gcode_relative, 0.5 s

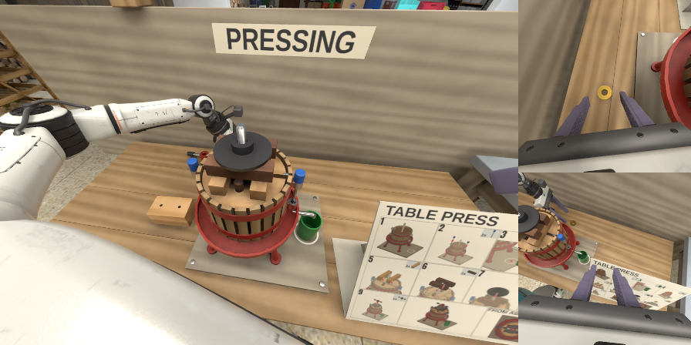R 350 -176 400, 45 21 -87, 42 -91 0, 38. L 577 253 77, 26 -43 -86, -87 -50 0, 70. Base. Camera 143 31 529, 63 27 -73, 39 -92 0

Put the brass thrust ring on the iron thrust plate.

T2 G91 G1 X16.0 Y-23.9 Z-50.1
